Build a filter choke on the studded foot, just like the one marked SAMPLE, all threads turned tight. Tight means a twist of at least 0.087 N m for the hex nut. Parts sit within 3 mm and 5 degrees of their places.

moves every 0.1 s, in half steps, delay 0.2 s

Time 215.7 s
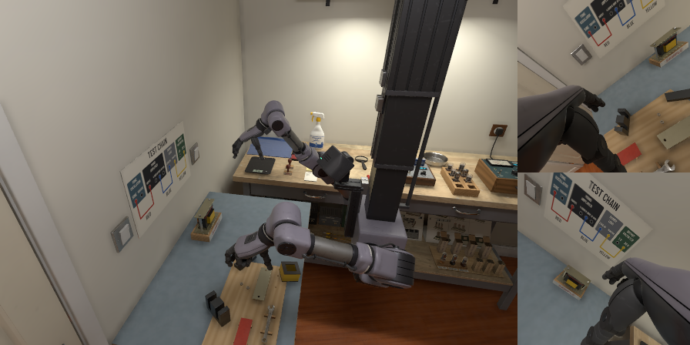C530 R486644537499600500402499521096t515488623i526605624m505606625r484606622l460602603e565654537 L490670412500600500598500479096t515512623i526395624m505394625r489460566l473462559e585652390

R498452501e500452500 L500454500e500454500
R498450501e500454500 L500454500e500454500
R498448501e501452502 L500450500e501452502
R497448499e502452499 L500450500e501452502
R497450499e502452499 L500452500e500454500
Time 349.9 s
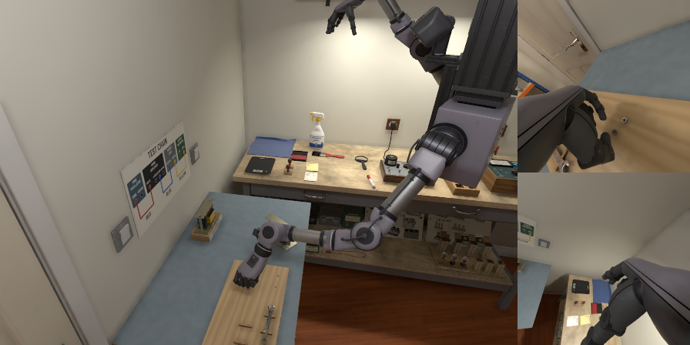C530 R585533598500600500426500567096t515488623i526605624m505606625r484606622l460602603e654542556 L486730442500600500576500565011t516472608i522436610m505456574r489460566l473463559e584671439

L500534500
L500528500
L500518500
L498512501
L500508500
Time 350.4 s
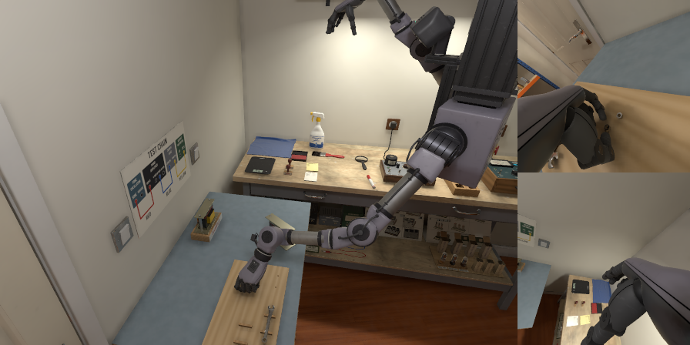C530 R585533598500600500426500567096t515488623i526605624m505606625r484606622l460602603e654542556 L486737442500600500571500570011t516472608i522436610m505456574r489460566l473463559e583672445

L500504500
hold
hold
L500502500
hold
Li500499500
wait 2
Lt500497500i500503500
Lt500495500i500504500
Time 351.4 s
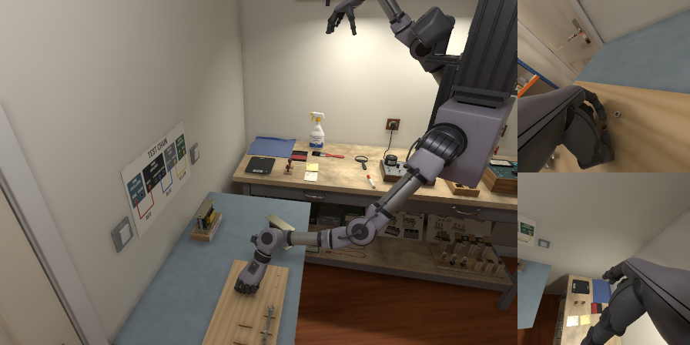C530 R585533598500600500426500567096t515488623i526605624m505606625r484606622l460602603e654542556 L486739442500600500571500570011t516472608i522436609m505456574r489460566l473463559e583672446

Li500505500
Li500505500
Lt500498500i500505500
Li500505500
Lt500498500i500505500
Lt500497500i500505500
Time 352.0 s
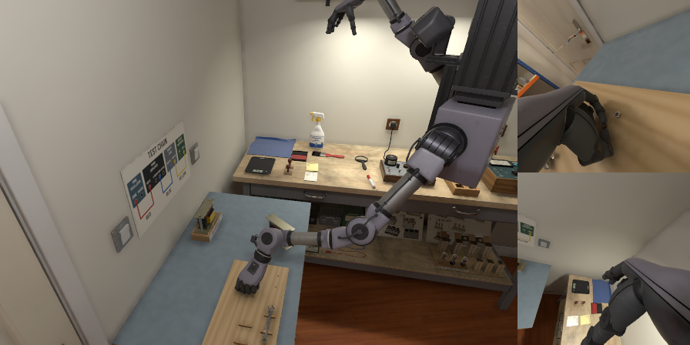C530 R585533598500600500426500567096t515488623i526605624m505606625r484606622l460602603e654542556 L486739442500600500571500570002t516466608i522443609m505456574r489460566l473463559e583672446

Lt500501500i500501500
Lt500498499i500502498m500500499r500500499
Lt501497498i500503497m500500497r500500497l500500498
Li500503498
Lt501496499i500504499m500500497r500500497l500500497
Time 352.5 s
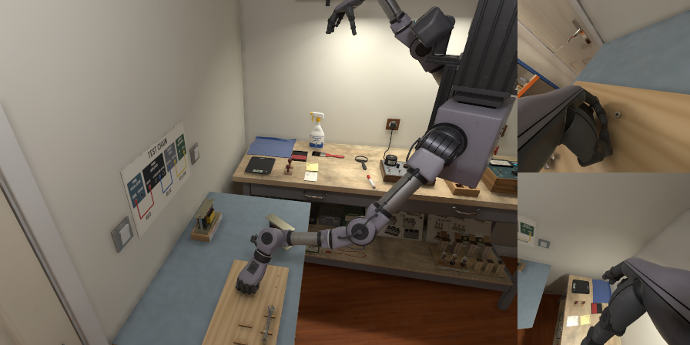C530 R585533598500600500426500567096t515488623i526605624m505606625r484606622l460602603e654542556 L486739442500600500571500570000t516466608i522445609m505456574r489460566l473463559e583672446

Lm500500497r500500497
Lm500500497l500500498
Li500504498m500500497r500500497l500500498
hold
L500500500m500500497r500499497l500499498
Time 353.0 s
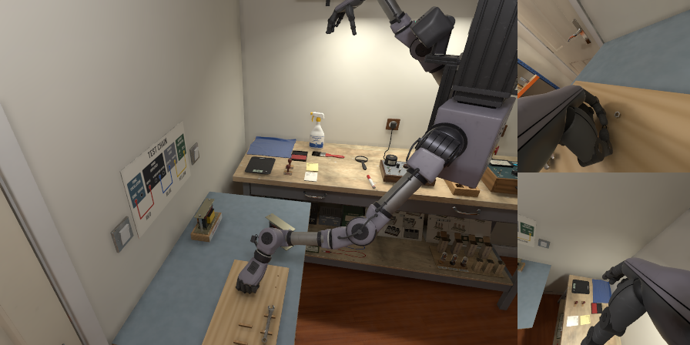C530 R585533598500600500426500567096t515488623i526605624m505606625r484606622l460602603e654542556 L486738442500600500571500570000t516465608i522446610m505456568r489460561l473463555e583672446

L501496502
L501490502
L500484500t500495498i499505497m500499498r500499499l500499499
L502476503
L505470516
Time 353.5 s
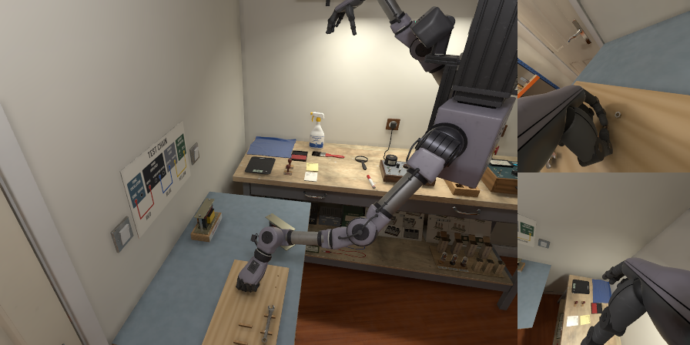C530 R585533598500600500426500567096t515488623i526605624m505606625r484606622l460602603e654542556 L486737442500600500571500570000t516465608i521446610m505456565r488459558l473462553e584672445

L510468536500496500500r500499499l500499499
L516466563500490500500
L524468584502488499500
L525470594502486499500
L527470598500486500500
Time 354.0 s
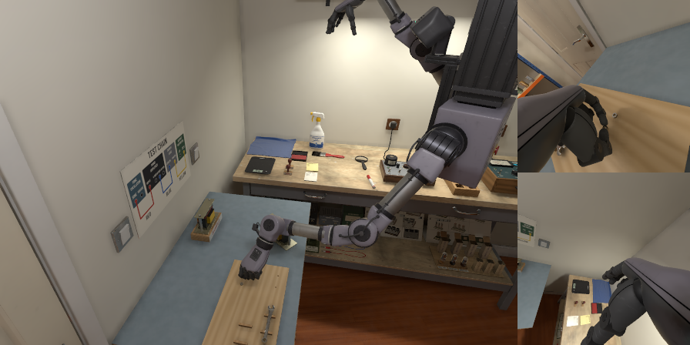C530 R585533598500600500426500567096t515488623i526605624m505606625r484606622l460602603e654542556 L490728456499600500567500574000t515465608i521446610m505455564r488457556l472460552e585674448

L528470602500486500500
L529472601499486498500
L526474599499486498500
L527474600500486500500
L528474602502486499500
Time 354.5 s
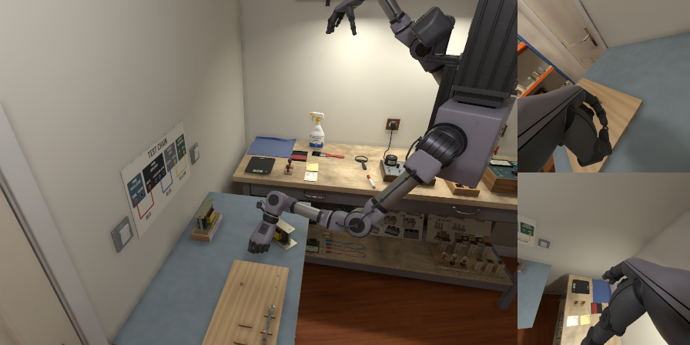C530 R585533598500600500426500567096t515488623i526605624m505606625r484606622l460602603e654542556 L497721479499600500558501582000t515465608i521446609m505455564r488457556l472460552e587677467

L528474599501486497500
L528472602499486498500
L528474599500486500500
L527476598500486500500
L526480587500488500500
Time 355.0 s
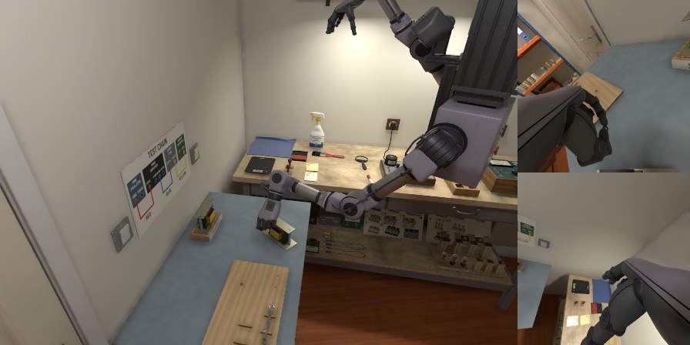C530 R585533598500600500426500567096t515488623i526605624m505606625r484606622l460602603e654542556 L504714506499600500547500588000t515465608i521446609m505455564r488457556l472460552e589673490

L521486576500490500500
L517496557499492498500
L510508541501494497500
L506512522
hold
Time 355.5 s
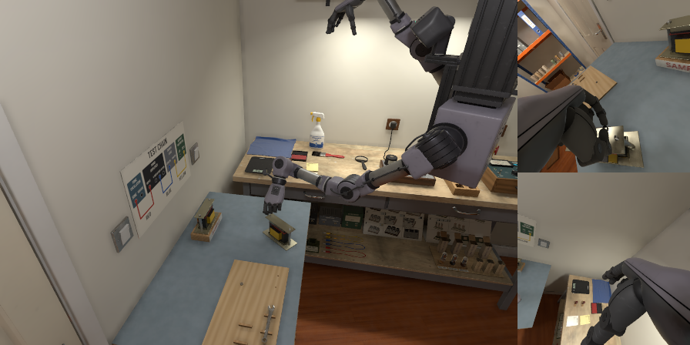C530 R585533598500600500426500567096t515488623i526605624m505606625r484606622l460602603e654542556 L509711523500600500539500592000t515465608i521446609m505455564r488457556l472460552e589665504

hold
hold
L500500500
Lt502495498
hold
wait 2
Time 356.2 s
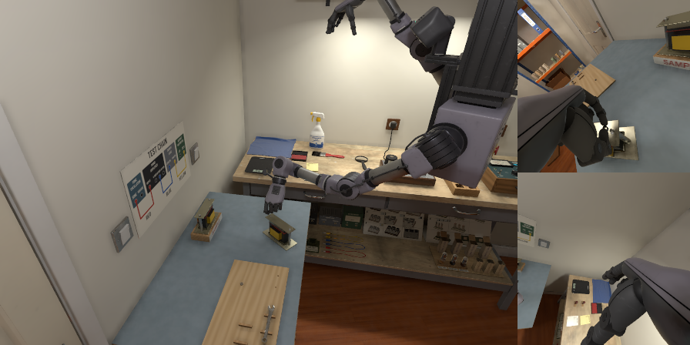C530 R585533598500600500426500567096t515488623i526605624m505606625r484606622l460602603e654542556 L510712524500600500538500592000t515465608i521446609m505455564r488457556l472460552e589665505

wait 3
L500502500
L499508498498498501500
L499512498
L497512499
L498510501
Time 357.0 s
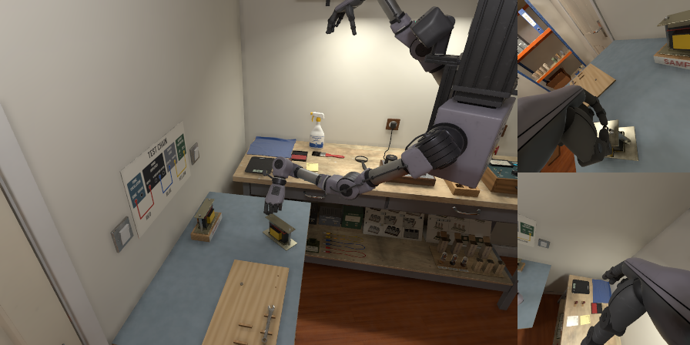C530 R585533598500600500426500567096t515488623i526605624m505606625r484606622l460602603e654542556 L510714524500600500538500593000t515465608i521446609m505455564r488457556l472460552e589665505

L500506500
L500504500
L500504500
L500504500
L500506500
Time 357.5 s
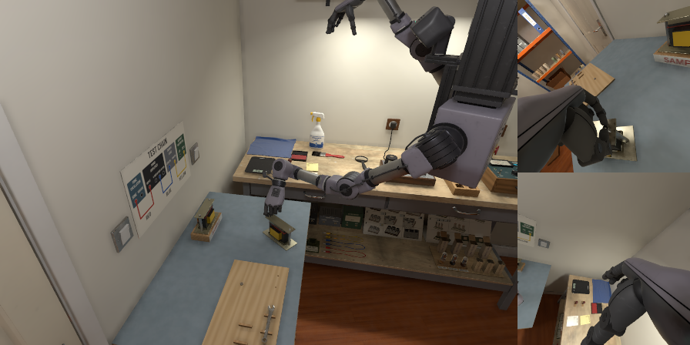C530 R585533598500600500426500567096t515488623i526605624m505606625r484606622l460602603e654542556 L509716524500600500538500593000t515465608i521446609m505455564r488457556l472460552e589665505

L500506500
L500506500
L500506500
L500504500
L500500500
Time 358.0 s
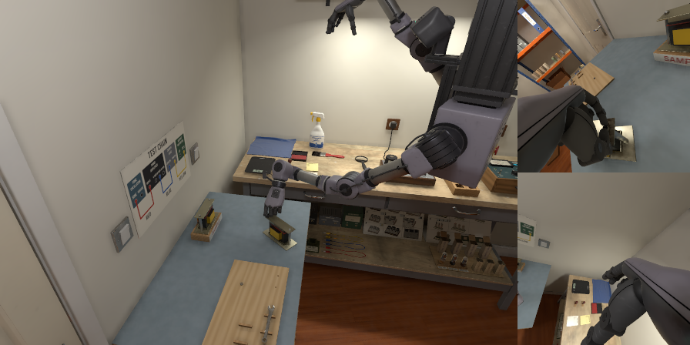C530 R585533598500600500426500567096t515488623i526605624m505606625r484606622l460602603e654542556 L509717524500600500538500593000t516465608i522446610m505455564r488457556l472460552e589664505

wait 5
L501500502500506500500t502494497i500506497
L501500502500514500500t502490496i499509495
L500500500501526502500t502489495i499511494
L498500501500542500500t502488494m500500499
L498502501500572500500i499511493l500500499
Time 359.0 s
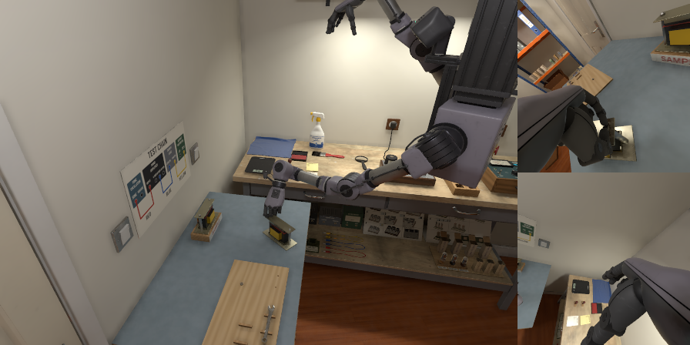C530 R585533598500600500426500567096t515488623i526605624m505606625r484606622l460602603e654542556 L509717524500600500547500589000t516465609i522446610m505455564r488457556l472460552e591667503

L497502502500598500500
L497502502500614500500
L497502502500616500500
L498502504503616501500
L498502504503618501500
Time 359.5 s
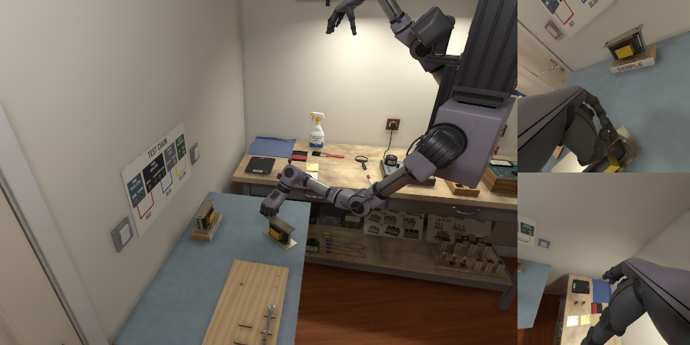C530 R585533597500600500426500567096t515488623i526605624m505606625r484606622l460602603e654542556 L509717524500600499597500524000t515465608i521446610m505455563r488457556l472460551e601681487

L499502505500618500500
L499502505500614500500
L500502507502618499500
L501502506502616499500
L501502506503616498500
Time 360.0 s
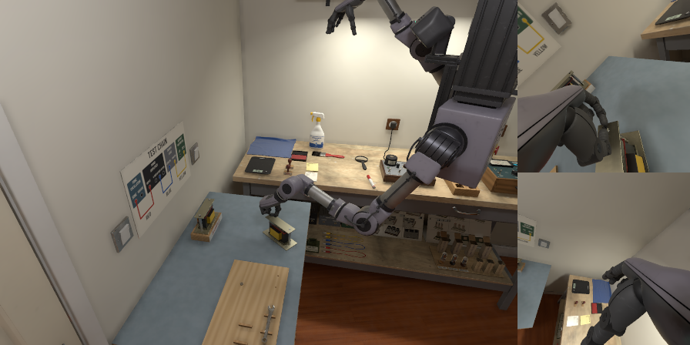C530 R585533597500600500426500567096t515488623i526605624m505606625r484606622l460602603e654542556 L508717525500600499576500435000t514465608i521446610m505455563r488457556l472460551e593681468

L501502506502616496500
L503502505501616497500
L503502505502608499500
L503500505503570498500
hold
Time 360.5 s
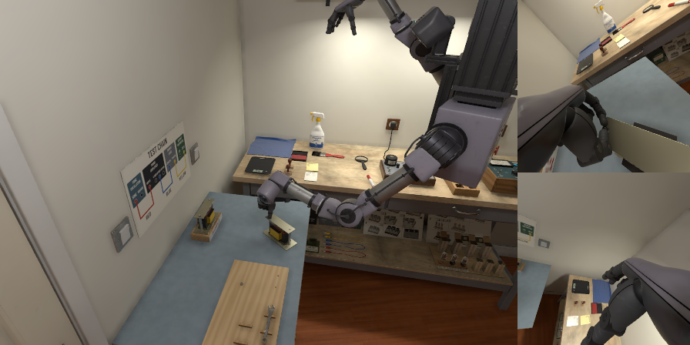C530 R585533598500600500426500567096t515488623i526605624m505606625r484606622l460602603e654542556 L509717526499600499483499401000t515466608i521447609m505455563r488457556l472460551e574665474

hold
L502502503499500498500
hold
L501500502500500500500
hold
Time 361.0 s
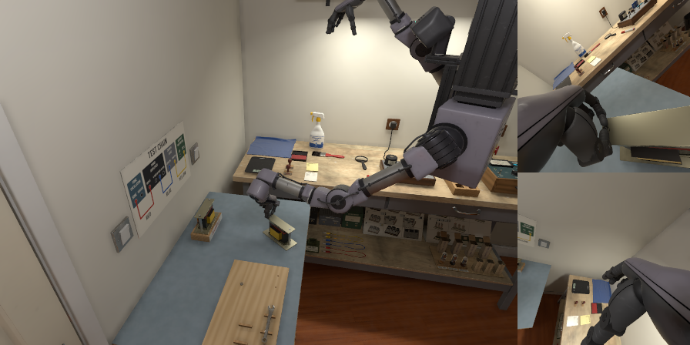C530 R585533597500600500426500567096t515488623i526605624m505606625r484606622l460602603e654542556 L509717526500600500462500408000t515466608i521447610m505455563r488457556l472460551e571661477

hold
hold
L500500500500500500500
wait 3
Lt503488494r500500499
L501500502499494498500t502494497i500505497
L502502503501486497500t500501500i500501500r500500501
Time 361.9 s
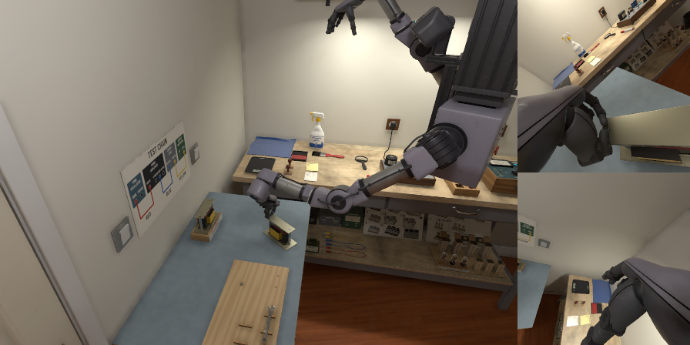C530 R585533598500600500426500567096t515488623i526605624m505606625r484606622l460602603e654542556 L509717526499600500462500408000t515466608i521447610m505455563r488457556l472460551e572662477

L502502503501474497500i500499500r500500501
L501502502499458498500t500501500i500498500
L499502498500428500500t500501500
L498502497500400500500t500501500i500497500
L500502496500386500500t500505500i500494500m500500501r500500501l500500501
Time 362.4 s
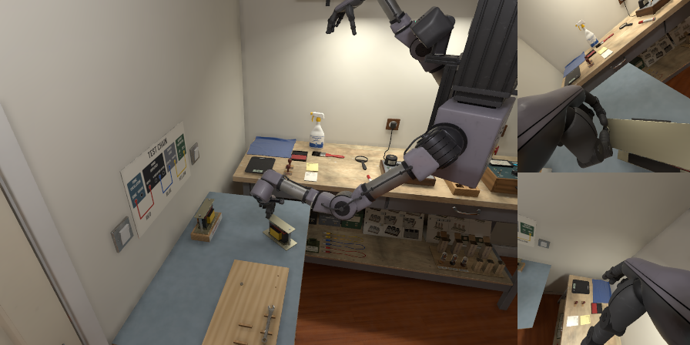C530 R585533598500600500426500567096t515488623i526605624m505606625r484606622l460602603e654542556 L508717526500600499494499400002t515468609i522445610m505455563r488457557l472460551e577669470

L501500497501382502500t501504500i501493500m500501505r500502504l500501504
L501500497501384502500t500502500m500500506r500501505
L501500497501382502500t500498500m500500506r500501505l500501505
L501500497499382503500t500498500m500500506r500501505l500501505
L501500497499384503500m500501505r500501504
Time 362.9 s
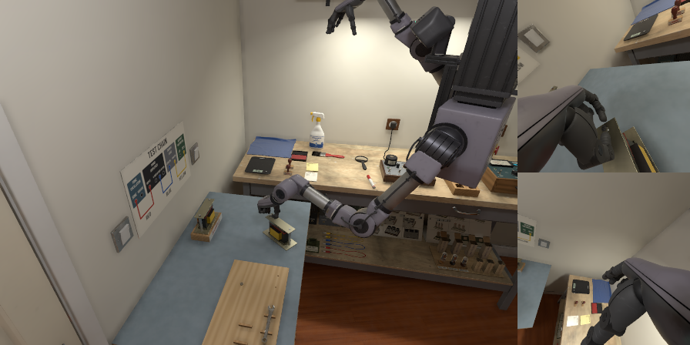C530 R585533598500600500426500567096t515488623i526605624m505606625r484606622l460602603e654542556 L509717525501600501583499444009t515471609i522438610m505456569r488459561l473461555e596682470

L502500499498384501500r500501503
L502498499498380501500
L504498500496382500500l500500501
L504500500496382500500
L504498502497384499500
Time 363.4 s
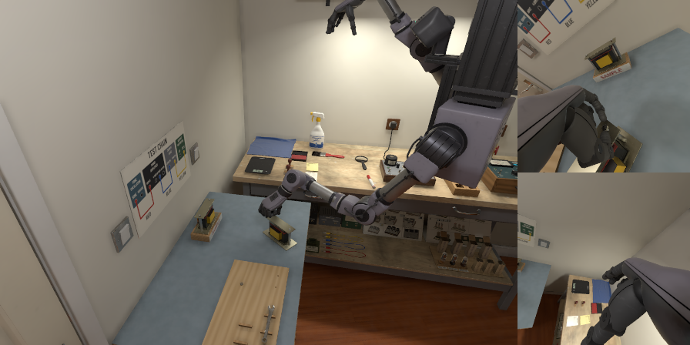C530 R585533598500600500426500567096t515488623i526605624m505606625r484606622l460602603e654542556 L509717524500600502590499543007t516470609i522438610m505457574r489460566l473462559e600679491

L503498501497392499500
L502496499496428500500
hold
hold
hold
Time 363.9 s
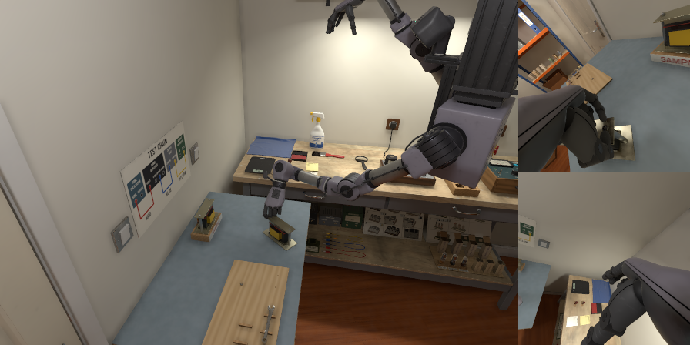C530 R585533598500600500426500567096t515488623i526605624m505606625r484606622l460602603e654542556 L510717524499600500538500592007t516469609i522438610m505457574r489460566l473462560e589665505

L499498503500500500500
hold
L500500500t500497500i500503500
L499502498500502500500t500495500i500505500
L497502499500504500500
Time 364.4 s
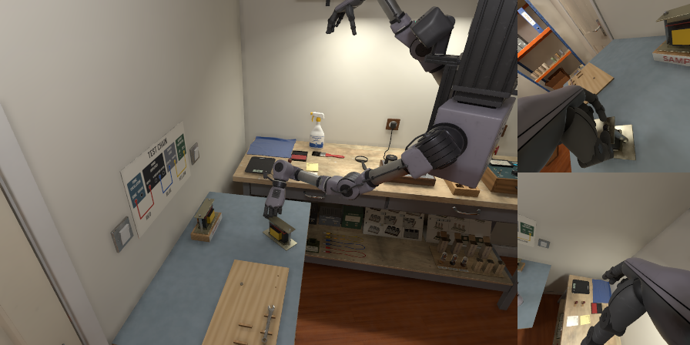C530 R585533598500600500426500567096t515488623i526605624m505606625r484606622l460602603e654542556 L510717524499600500538500592007t516469609i522438610m505457574r489460566l473462560e589665505

L497500499500506500500t500496500i500505500
L499498498500506500500i500505500
L499500498500508500500t500502500i500505500
L500500500500514500500t500501500i500501500
L500502500500526500500t501496498i500503498r500500499l500500499
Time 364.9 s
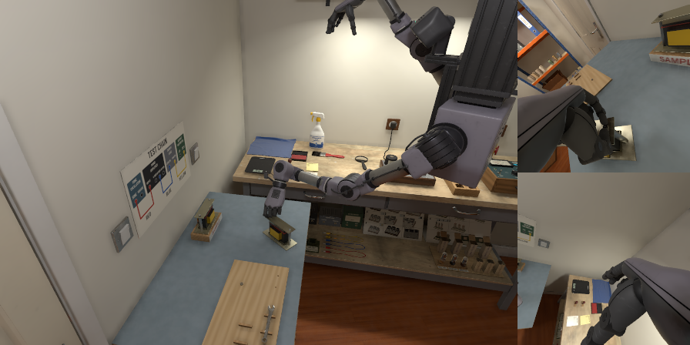C530 R585533598500600500426500567096t515488623i526605624m505606625r484606622l460602603e654542556 L509717524499600500543500590000t515465609i522446610m505457574r489460566l473462560e590666504

L500502500500552500500i500503497m500500498r500500498l500500498
L497502499502586499500t501494497i500505497m500500497r500500497l500500497
L497502499500608500500t501494497i500506496m500500497r500500497
L497502499500616500500t501493497i499507496m500500497r500500497l500500498
L497502499500616500500m500500497r500500497l500500498
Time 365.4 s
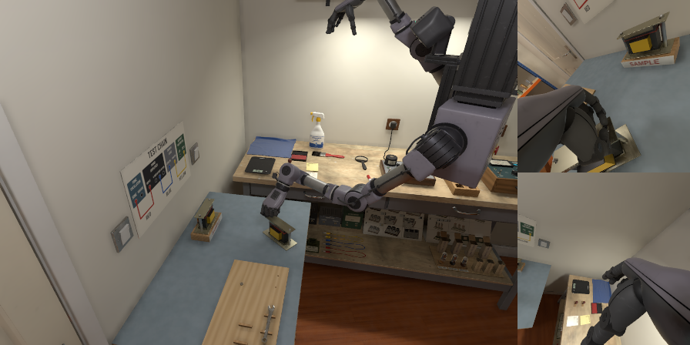C530 R585533598500600500426500567096t515488623i526605624m505606625r484606622l460602603e654542556 L509717524500600500585500553000t515465608i522446609m505457571r489460563l473462557e599678493

L497500502501618502500t502492497i500508496m500500497l500500498
L497500502501618502500
L497500502502616499500t502490496i499509495m500500497r500499498l500499498
L497502502502618499500
L498502504502618499500t502489495i499510494m500500497r500499498l500499498
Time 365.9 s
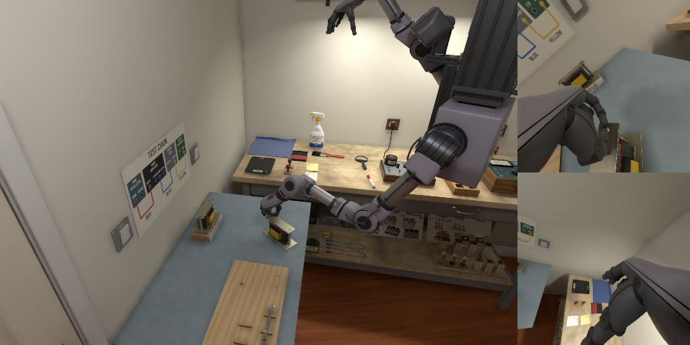C530 R585533598500600500426500567096t515488623i526605624m505606625r484606622l460602603e654542556 L508717525500600499588499453000t515465609i521446610m505457567r489460560l473462554e598683472

L499502503502618499500t503488494m500499498r500499498l500499498
L499502503502616499500
L499502503502614499500
L499502503502612499500m500499499r500499499l500499499
L499500503502592499500
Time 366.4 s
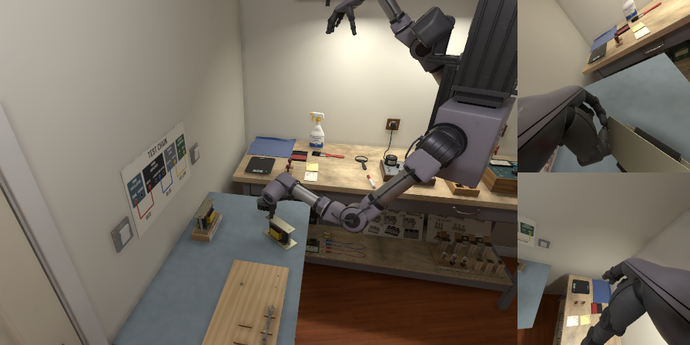C530 R585533598500600500426500567096t515488623i526605624m505606625r484606622l460602603e654542556 L508717526500600499504499400000t515465608i521446610m505456564r488458557l472460552e580671468

L499500503502550496500
L499500503501516497500
hold
hold
L500500500
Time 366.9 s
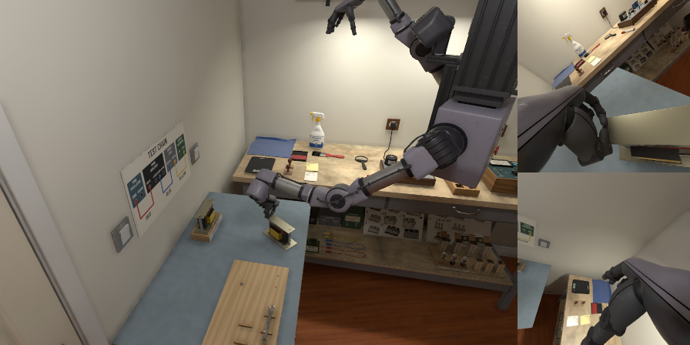C530 R585533597500600500426500567096t515488623i526605624m505606625r484606622l460602603e654542556 L509717526500600500462500408000t516465608i521446610m505455563r488457556l472460551e571661478

hold
hold
L498500501500500500500
L500500500
hold
hold
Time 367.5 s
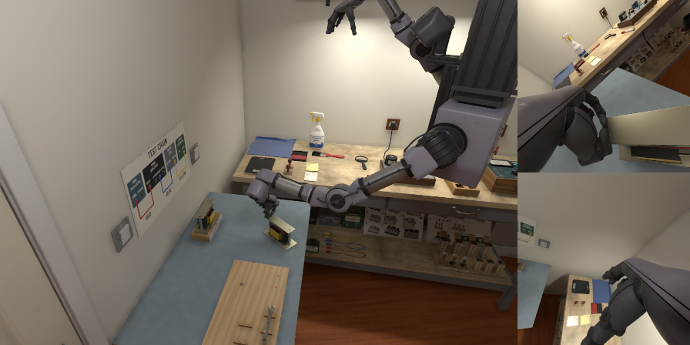C530 R585533598500600500426500567096t515488623i526605624m505606625r484606622l460602603e654542556 L509717526500600500462500408000t516465609i521446610m505455563r488457556l472460551e571661478

hold
L498500501500494500500t501491496i499508495
L499500503500486500500t501497499i500503499
L498500501500474500500t500501500i500499500
L498500501500458500500
L499502498500428500500t500501500i500498500
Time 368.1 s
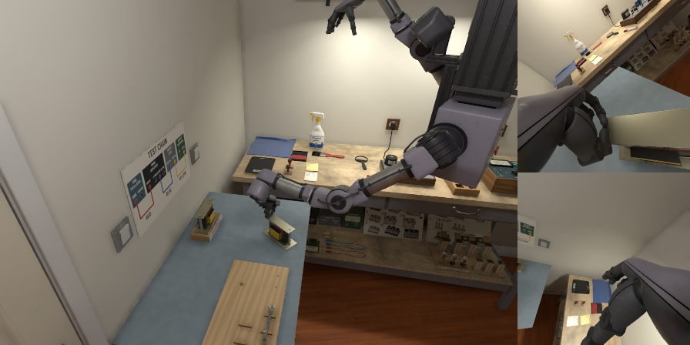C530 R585533598500600500426500567096t515488623i526605624m505606625r484606622l460602603e654542556 L509717526500600500468500405000t516465609i521446610m505455563r488457556l472460551e573663475

L499502498500402500500t500502500i500498500
L501502497500386500500t500503500i500496500m500500501r500500501l500500501
L501500497503382501500t500505500i501493500m500501505r500502504l500502504
L501500497501382502500t500503500m500500506r500502506l501503505
L502502496501382502500t500501500m500500506r500502507l501502506
